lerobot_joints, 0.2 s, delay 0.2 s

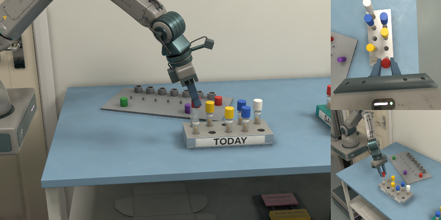R joints -6 40 -32 88 40 43 -45, 682 -143 988, 34 2 -94, 3 -100 -1, 25. Torso joints 532. Base. Camera 501 -1449 1492, 7 92 -38, 100 -8 -1
{"j1.pos": -6.2, "j2.pos": 40.3, "j3.pos": -32.0, "j4.pos": 88.2, "j5.pos": 40.5, "j6.pos": 43.3, "j7.pos": -44.6, "grip.pos": 23, "t1.pos": 532.0, "forward.pos": 0.0, "left.pos": 0.0, "turn_left.pos": 0.0}

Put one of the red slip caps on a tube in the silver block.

{"j1.pos": -6.0, "j2.pos": 40.5, "j3.pos": -31.8, "j4.pos": 88.3, "j5.pos": 40.6, "j6.pos": 43.0, "j7.pos": -44.8, "grip.pos": 20, "t1.pos": 532.0, "forward.pos": 0.1, "left.pos": 0.0, "turn_left.pos": 0.0}
